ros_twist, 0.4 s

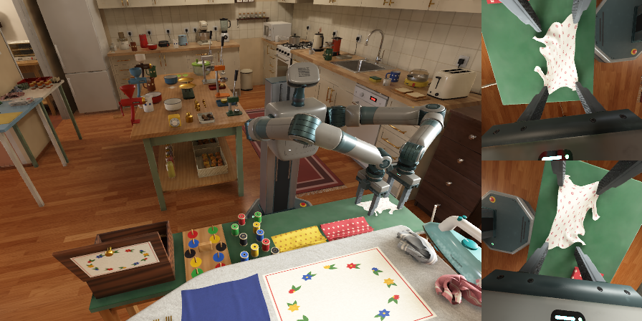R 543 107 813, -2 1 -100, 100 8 -2, 68. L 550 257 813, 0 -1 -100, -100 -3 0, 70. Base. Camera 1226 -654 1633, -81 23 -54, 29 96 -3

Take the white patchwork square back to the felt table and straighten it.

right_twist: {linear: {x: 0.000, y: 0.001, z: 0.018}, angular: {x: 0.01, y: 0.01, z: 0.00}}
right_gripper: {position: 0.068}
left_twist: {linear: {x: 0.000, y: 0.000, z: 0.000}, angular: {x: 0.00, y: 0.00, z: 0.00}}
left_gripper: {position: 0.071}
cmd_vel: {linear: {x: 0.000, y: 0.000}, angular: {z: 0.000}}
